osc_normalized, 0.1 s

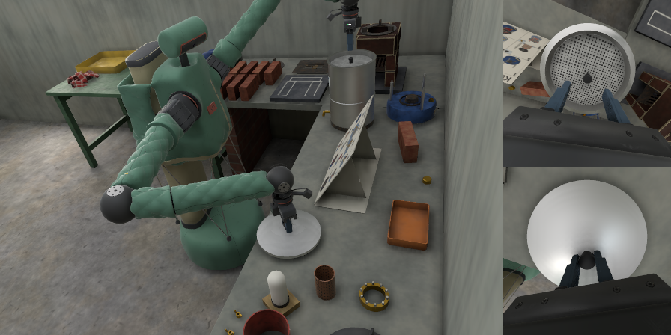R 598 -576 52, 0 0 -100, 53 -85 0, 27. L 765 219 393, 0 0 -100, 0 100 0, 60. Camera 884 -1464 1002, -31 75 -58, 95 27 -17

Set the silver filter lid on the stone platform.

[0.003, 0.000, -0.014, 0.000, 0.000, 0.000, 0.99, 0.002, 0.003, -0.061, 0.000, 0.000, 0.000, -0.08]
